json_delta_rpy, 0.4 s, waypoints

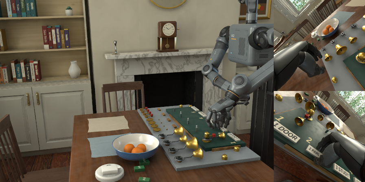R 310 200 57, -1 -1 -100, 100 5 -1, 28, tips 16 25 123, 26 70 125, 6 70 125, -13 40 61. L 477 476 184, 0 0 -100, -100 -3 0, 29, tips 16 -24 123, 26 -70 124, 6 -70 124, -13 -40 66. Base. Camera 1011 1602 654, -14 -96 -24, -99 15 -3

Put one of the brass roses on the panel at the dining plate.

{"right": {"position": {"x": -0.2, "y": -0.2, "z": 8.9}, "grip": 0.31, "thumb": {"thumb_x": 0.1, "thumb_y": -0.4, "thumb_z": 0.0}, "index": {"index_x": -0.3, "index_y": -0.2, "index_z": 0.0}, "middle": {"middle_x": 0.0, "middle_y": -0.2, "middle_z": 0.2}, "ring": {"ring_x": 0.0, "ring_y": 0.0, "ring_z": 6.0}}, "left": {"position": {"x": -0.1, "y": -0.1, "z": 0.0}, "grip": 0.30, "thumb": {"thumb_x": 0.1, "thumb_y": 0.2, "thumb_z": 0.0}, "index": {"index_x": -0.3, "index_y": -0.1, "index_z": 0.0}, "middle": {"middle_x": 0.0, "middle_y": -0.1, "middle_z": 0.0}, "ring": {"ring_x": -0.1, "ring_y": 0.0, "ring_z": -0.4}}}
